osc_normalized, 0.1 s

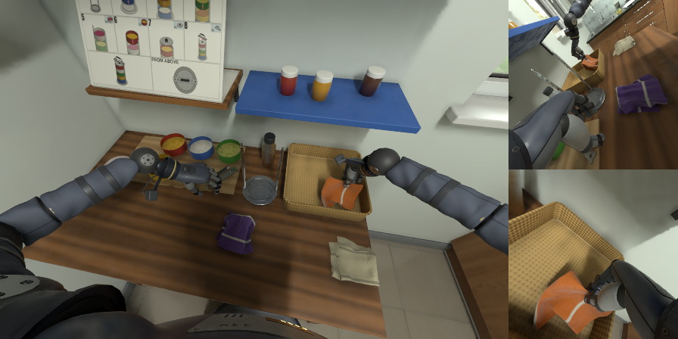R 584 -267 91, -13 1 -99, 99 -3 -13, 0, tips 15 36 126, 22 49 125, 3 50 127, -12 47 122, -28 49 109. L 458 218 113, 6 -17 -98, -29 94 -18, 40, tips 15 -20 125, 21 -75 125, 4 -75 125, -13 -75 122, -28 -77 109. Base. Head 8 52. Camera 124 10 697, 61 9 -79, 14 -99 0

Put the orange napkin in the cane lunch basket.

[0.044, 0.000, -0.044, -0.003, 0.019, 0.000, 1.00, 0.000, 0.000, 0.000, 0.000, 0.000, 0.000, 0.000, 0.000, 0.000, 0.000, 0.000, 0.000, 0.000, 0.000, 0.000, 0.000, 0.000, 0.000, 0.000, 0.000, 0.000, 0.16, 0.000, 0.000, 0.000, 0.000, 0.000, 0.000, 0.000, 0.000, 0.000, 0.000, 0.000, 0.000, 0.000, 0.000, 0.000, 0.000, 0.000, 0.000, 0.000, 0.000]
